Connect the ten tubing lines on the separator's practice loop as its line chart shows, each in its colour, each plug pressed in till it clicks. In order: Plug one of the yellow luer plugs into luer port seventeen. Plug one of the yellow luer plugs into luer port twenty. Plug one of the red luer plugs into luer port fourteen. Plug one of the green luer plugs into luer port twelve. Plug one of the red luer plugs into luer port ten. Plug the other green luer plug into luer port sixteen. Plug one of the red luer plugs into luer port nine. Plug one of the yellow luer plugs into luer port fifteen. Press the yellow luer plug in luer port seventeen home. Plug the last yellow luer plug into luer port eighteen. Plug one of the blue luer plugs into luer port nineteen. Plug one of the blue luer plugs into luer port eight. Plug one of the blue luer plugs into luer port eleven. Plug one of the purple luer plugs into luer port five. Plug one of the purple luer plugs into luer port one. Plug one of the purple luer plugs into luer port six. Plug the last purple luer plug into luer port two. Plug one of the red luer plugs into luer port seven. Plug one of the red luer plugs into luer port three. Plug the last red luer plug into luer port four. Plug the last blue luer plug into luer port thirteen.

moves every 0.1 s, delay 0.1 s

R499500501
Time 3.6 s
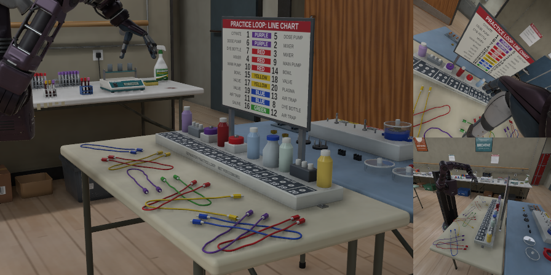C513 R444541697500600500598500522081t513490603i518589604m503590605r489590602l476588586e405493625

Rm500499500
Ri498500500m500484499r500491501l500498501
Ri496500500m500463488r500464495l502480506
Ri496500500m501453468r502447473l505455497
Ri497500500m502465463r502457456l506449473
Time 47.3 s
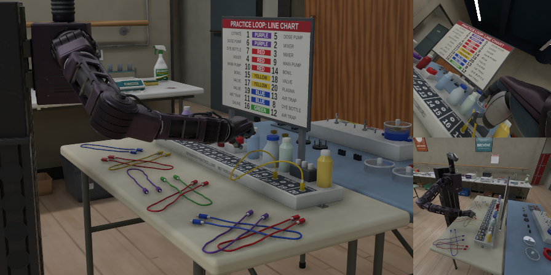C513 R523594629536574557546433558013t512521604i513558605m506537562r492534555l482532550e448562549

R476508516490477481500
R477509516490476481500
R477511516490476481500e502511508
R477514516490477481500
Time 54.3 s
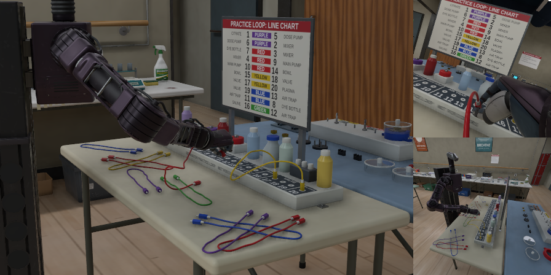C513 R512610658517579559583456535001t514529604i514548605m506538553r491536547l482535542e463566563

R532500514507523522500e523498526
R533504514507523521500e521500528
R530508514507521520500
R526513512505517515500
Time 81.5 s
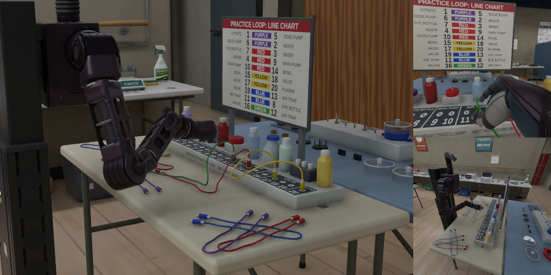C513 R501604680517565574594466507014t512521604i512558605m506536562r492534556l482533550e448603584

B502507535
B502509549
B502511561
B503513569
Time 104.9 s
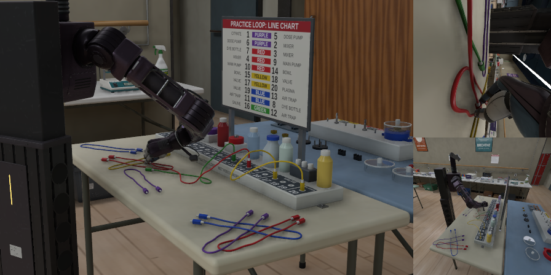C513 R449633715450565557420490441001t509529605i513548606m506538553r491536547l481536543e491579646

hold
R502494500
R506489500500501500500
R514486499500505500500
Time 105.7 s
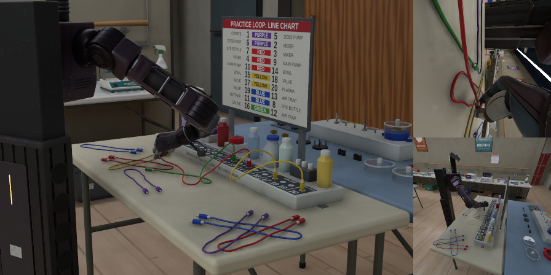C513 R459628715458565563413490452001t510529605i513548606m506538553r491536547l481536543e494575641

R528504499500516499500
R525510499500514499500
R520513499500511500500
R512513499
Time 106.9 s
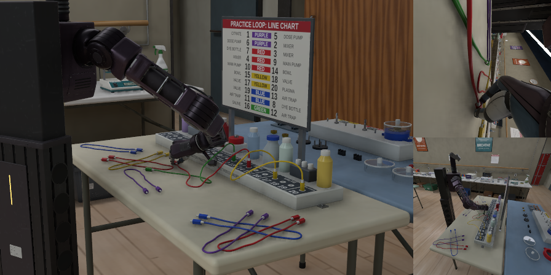C513 R472634715474565571404490474001t510529605i513548606m506538553r491536547l481536543e494575635

Rt500498500i500502500
Rt500496500i499504500
Rt501491499i499510498m500499502r500500501l500500501
Rt503492499i499513498m500499506r500498505l501498504
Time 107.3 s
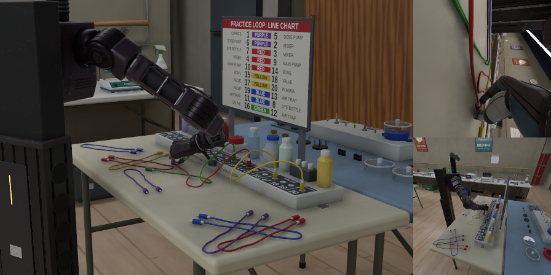C513 R472634714474565571404490474006t509525605i513549607m506538553r491536547l481536543e494575635

Rt503494499i499509498r500499503l500499503
Rt504497499i500502499m500500503r500498505l501498504
Rt504499500i500498500m500500502r500500503l500499503
Rt504500500
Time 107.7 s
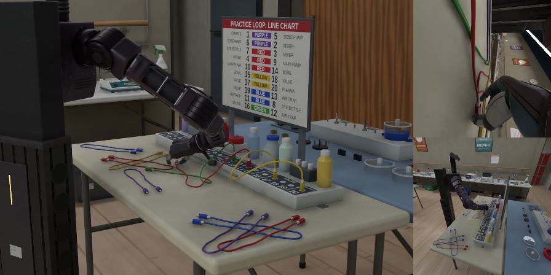C513 R472634715474565571404490474016t510519604i512559605m506537558r491534552l482533547e494575635

Rt504500500i500498500m500500502r500500502
Rt505501500l501500501
Rt505501501m500500502
Rr500500501
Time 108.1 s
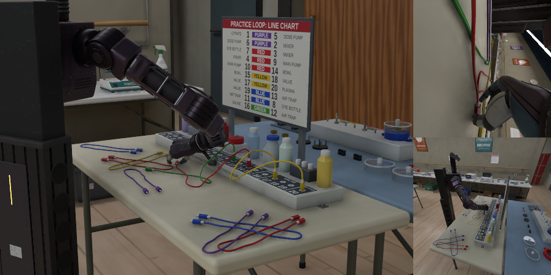C513 R472634715474565571404491474015t511520604i512557605m506536560r491534554l482533549e494575635

Rt505501501m499500502l500500501
Rt506501500
Rt506501500
R499501500500501501500
R499501500500507501500t506502500
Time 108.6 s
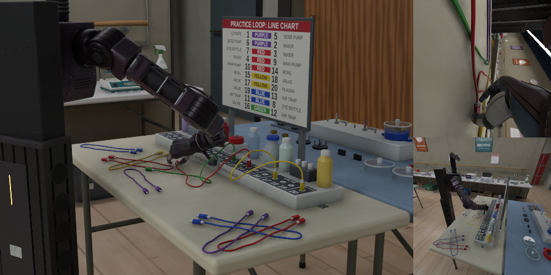C513 R472634715474565571404491474014t511520604i512557605m505536562r491534555l482533550e494575635

R499501500500514502500
R498501499499518503500t506501501
R498501499499518503500
R499502500499512502500t507500501
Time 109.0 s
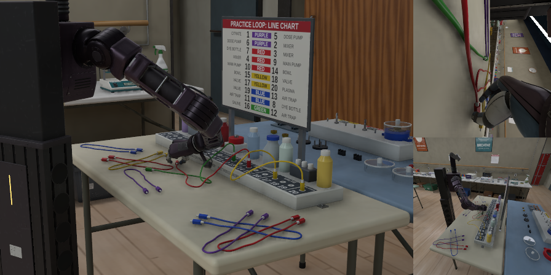C513 R473633715486565575401488492011t512523604i512557605m505536562r491534555l482533550e494575630

R499502500t507499500
Rt507498500
hold
Rt507497500
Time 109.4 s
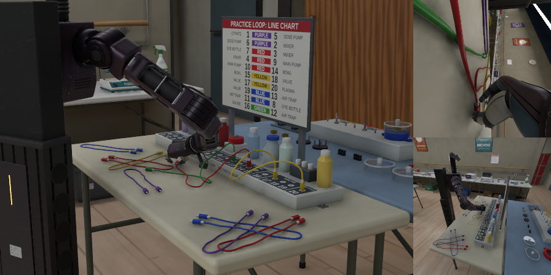C513 R473633715491565576401487499011t512523604i512557605m505536562r491534555l482533550e493574627

hold
Rt508496501
hold
Rt503503501i501496500
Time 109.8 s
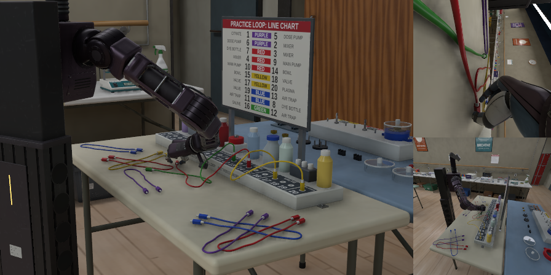C513 R473633715491565576401487499011t512523604i512557605m505536562r491534555l482533550e493574627

Rt501504500i500496500
Rt501505500i500496500
Rt501505500i500496500
Rt502505500i500496500
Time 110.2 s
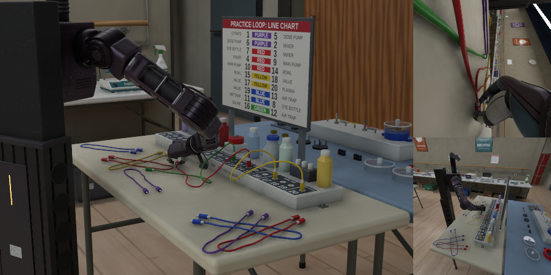C513 R473634715491565575401487499006t511526604i513553605m505536562r491534555l482533550e493574627

Rt502505500i500495500
Rt502505500i500495500
Rt503505498i501495498
Rt503513495i502488495m500500498r500500498l500500498
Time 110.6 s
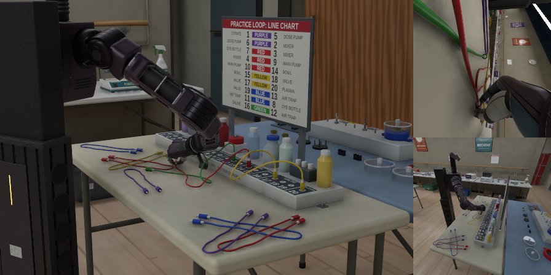C513 R473634715491565575401487499002t510529605i513550606m505536562r491534555l482533550e493574627

Rt504520491i503482491m500500497l501500498
Rt503514495i502487495r500500498
Rt503508498i501493498m500500497r500500498l501500498
Rr500500498
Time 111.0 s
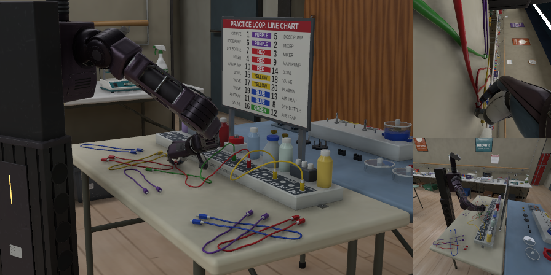C513 R473634715490565575401487499000t510530604i513549605m505536560r491534553l483533548e493574627

Ri501492497m500500497r500500498l500500498
Rr500500498l500500498
R499499500
R500494500m500500498r500500498l500500498
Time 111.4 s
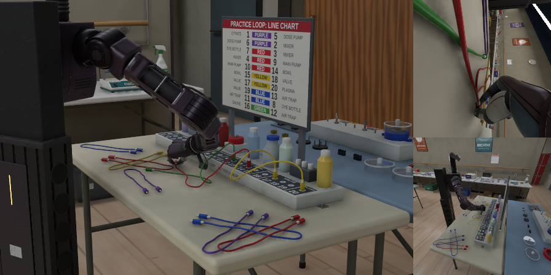C513 R473634715490565575401487499001t511530604i513549605m505537557r492534551l482533546e493574627

R500487500500501500500
R504474499498506502500m500500498r500501498l500501498
R507463498496512506500
R511461497493519510500m500501498r500501498
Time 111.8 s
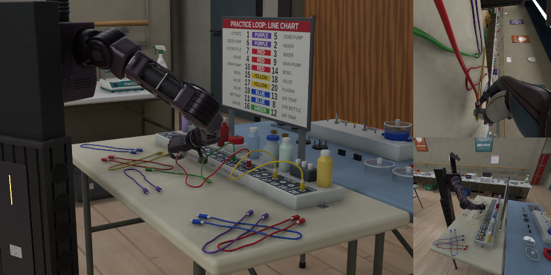C513 R474627714493566575401485504001t511529604i513549605m505537555r492535549l482534544e495571625

R511467496492525513500t502510497l500501499
R512475496491527516500t502512496i502489496r500501499
R512479497492528517500t502510497i502491497
R512483498492527518500t501509497i501492497
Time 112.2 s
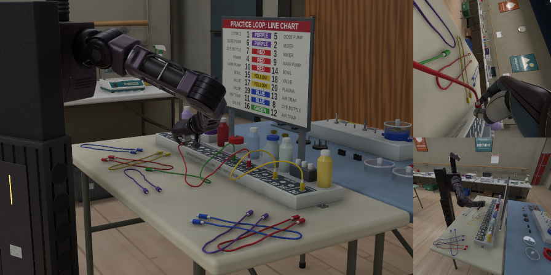C513 R479615712504574567413470538001t511530604i513549605m505538553r492536547l482535543e498560618

R511486497493527518500
R511489497494527519500
R512491497494527519500t502509497
R512493497495526519500
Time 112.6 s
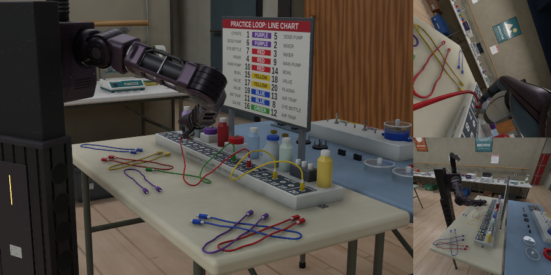C513 R484610711507582557443457570001t511530604i513549605m505538553r492536547l482535543e499554613

R512495497496527520500t503510497
R512497497497527520500t502509498
R512498498497526520500t502510497
R512499497498527520500
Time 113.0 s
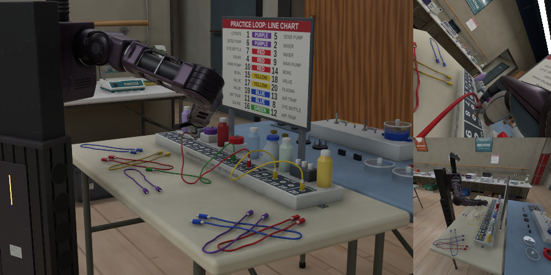C513 R489608709503587550485451586001t511529604i513549605m505538553r492536547l482535543e497553608

R512500497499527520500t502509497
R512500496500527520500t503510497
R512500497501527519500t503512496i502489496e489514492
R511500497501528519500t503510497i502491497e488516493
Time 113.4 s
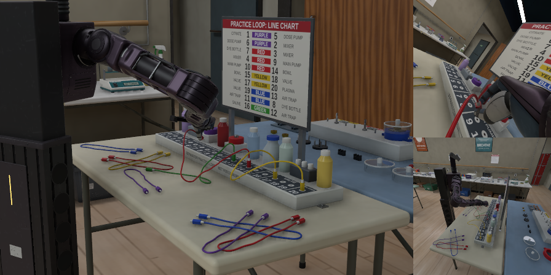C513 R494608707496587549530454584001t511530604i513549605m505538553r492536547l482535543e493558604

R511501496502528518500t502509497i501492497
R511501496502528518500t503511497i501490497
R511501496503528517500t503513496i501488496
R511501497504528516500t503515495i502486495
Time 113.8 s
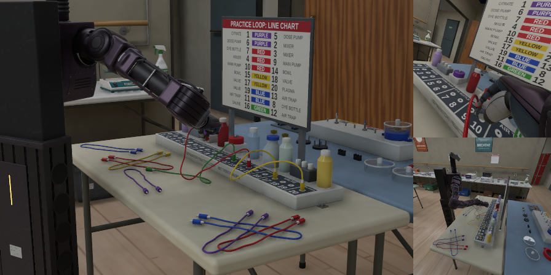C513 R499609706494585553569466563001t511530604i513549605m505538553r492536547l482535543e487565602

R511501496504529516500t503513495i502488495e480530503
R511502496505529515500t503515495i502486495e479532508
R511504497506530514500t504517494i503484494e476534512
R511507498506530512500t504519492i503483492e473537517
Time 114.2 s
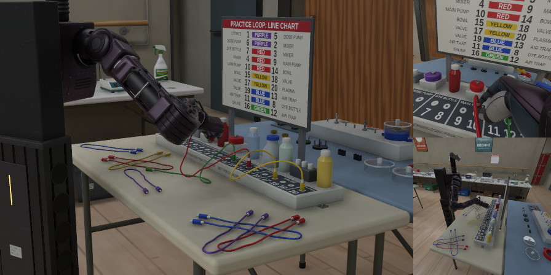C513 R504609704498580560594481529001t510530604i513549605m505538553r492536547l482535543e480577603

R512510499506529511500i503482492e473535522
R511515501504524508500e477530522
R511517503503516505500
R507514503501508502500t507513495i495486493
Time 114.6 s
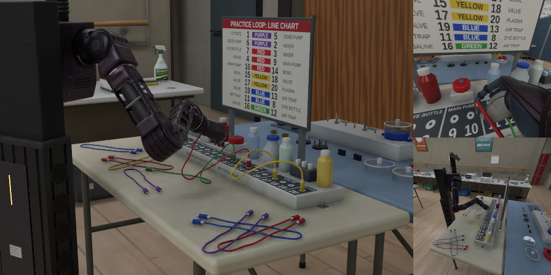C513 R509614704509576564600494493000t507534602i522546605m505538553r492536547l482535543e469590610

R504508502500503500500t507506499i492494498
R501503501t508503500i494495498
R500501501i499492497
Rt506509498i501490497
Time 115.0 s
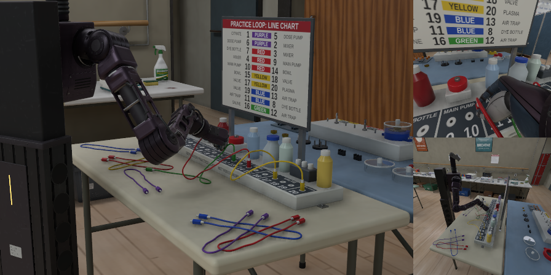C513 R511617704512576564599495488000t508531604i514549605m505538553r492536547l482535543e467593613

hold
hold
hold
hold
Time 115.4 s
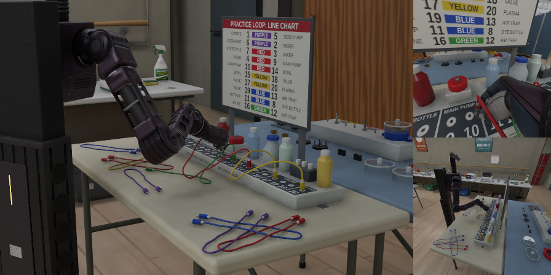C513 R511617705512576564599495488001t509530604i514549606m505538553r492536547l482535543e467593613

hold
hold
R499500504500500501500t504514496i501486495
R499501507500500503500t505515495i502486494
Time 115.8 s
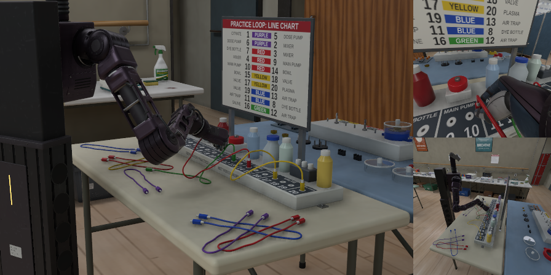C513 R511617705512576564599495488001t509530604i514549606m505538553r492536547l482535543e467593613

R499503511499500506500
R499504513498500507500i503486495
R499504511498500506500
R498504508499500504500
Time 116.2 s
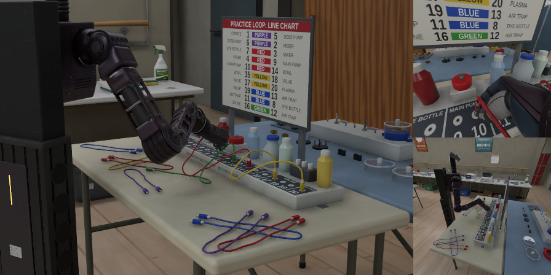C513 R510618709506577563599502488000t510530604i515549606m505538553r492536547l482535543e469594617

R498504503
R499504501
R500504500
R500504501
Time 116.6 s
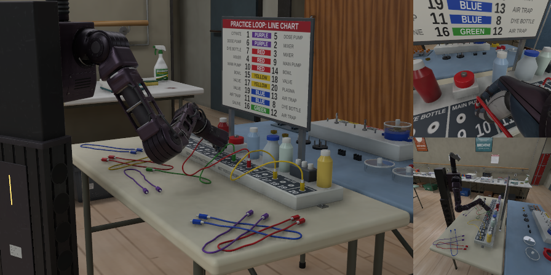C513 R510620710504578563599504488000t510531604i516549606m505538553r492536547l482535543e469595620

R499504501
R499505500t504516494i500484493
R499506500t505519493i501482492
R499506501t505522491i503479490
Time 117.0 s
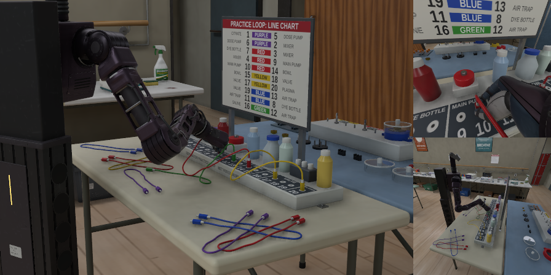C513 R510621710504577563599504488000t510530604i513548605m505538553r492536547l482535543e468595620

R499507502t505525489i504477489
R500507502t505528487i505474487
R500507501t506530485i505472484
R501508499
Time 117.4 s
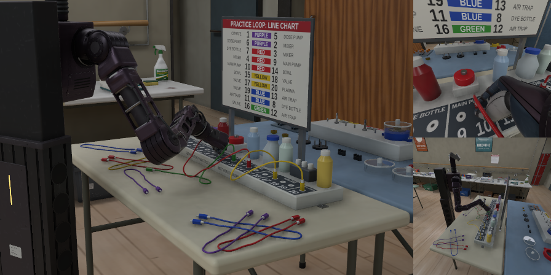C513 R510621710504577563599504488000t510530604i515548605m505538553r492536547l482535543e468595620

R500508498
R499508498i505473485
R498509501
R498509502
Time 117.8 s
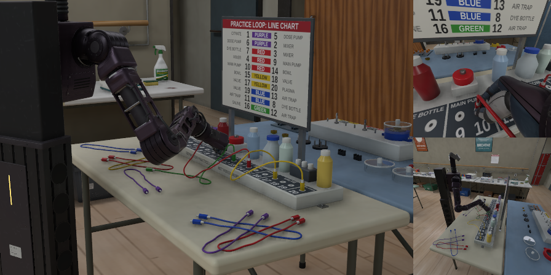C513 R510622710505577564599504488000t511530604i514548605m505538553r492536547l482535543e468595619

R498509502
R499510501
hold
hold
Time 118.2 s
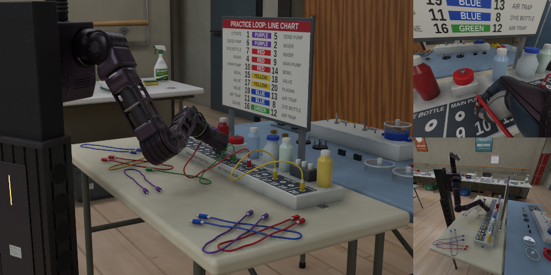C513 R510623710505577563599504488000t510531604i514548605m505538553r492536547l482535543e467596619

hold
hold
R499503501e503498500
R499500501t504521491i503480490m500500502r500500501l500500501
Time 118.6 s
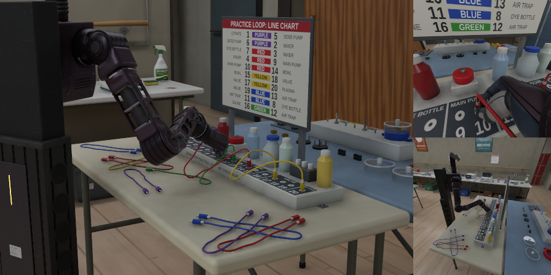C513 R510623710505577563599504488000t511531604i514548605m505538553r492536547l482535543e467596620

R499500501t503504498i501496498m500500504r500499503l500499503
R499500500499500500500t503492500i499508500m500499508r500499505l501498506
R498495498t502490500i498509500m500500505r500499504l500499504
R496488494t502490500i498509500m500500502r500499503
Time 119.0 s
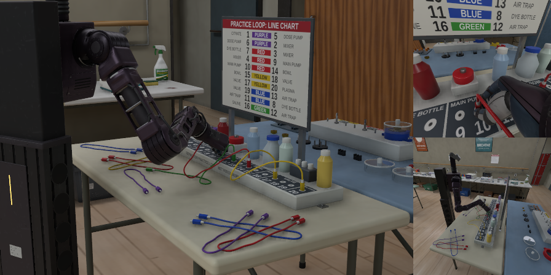C513 R510623710504578562599504488005t512527604i514552605m505537559r492535551l482533547e468595619

R489476487t501495500i499504500m500500502r500500503l500500501
R480467481500498500500t500499500m500500502r500500502l500500501
R472467483498488500500r500500502l501500501e512479473
R467472488495478500500i500499500m500500501l501500501e523469471
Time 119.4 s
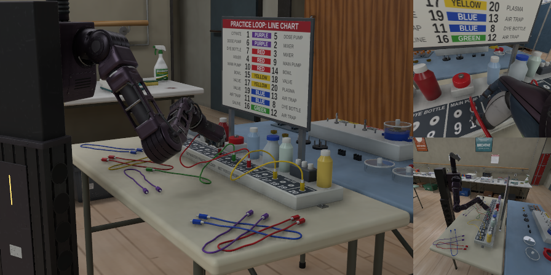C513 R505613704503578562599504490015t513520604i513558605m505537561r492534554l482533548e469593615

R466481495493471502500
R467486499492468505500l500500501
R468491502492467507500
R468493504492468507500
